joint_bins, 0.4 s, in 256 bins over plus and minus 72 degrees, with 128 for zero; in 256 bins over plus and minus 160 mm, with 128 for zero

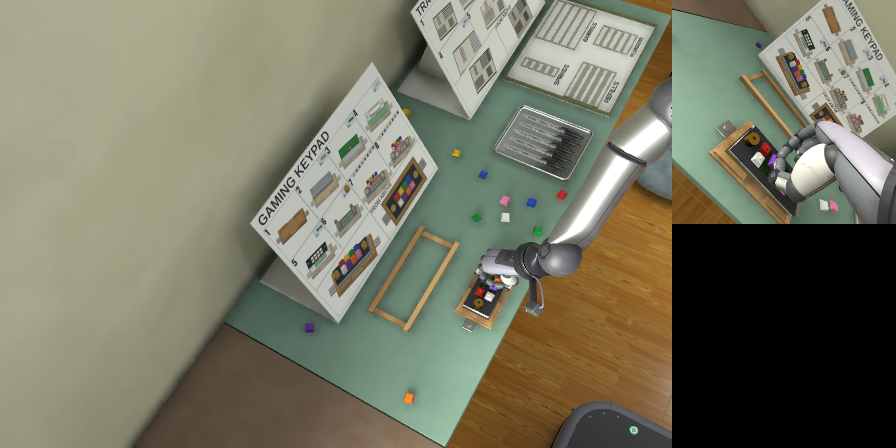R joints 131 20 37 125 57 47 -64, 456 -31 59, 0 0 -100, 100 2 0, 0, tips 14 32 91, 16 44 92, 6 38 52, -9 36 46. Torso joints 746. Base. Camera 273 583 1312, 35 -40 -85, -84 -53 -10

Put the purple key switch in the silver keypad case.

125 128 127 128 123 129 131 0 128 128 128 128 128 128 128 128 128 128 128 128 128 128 128 128
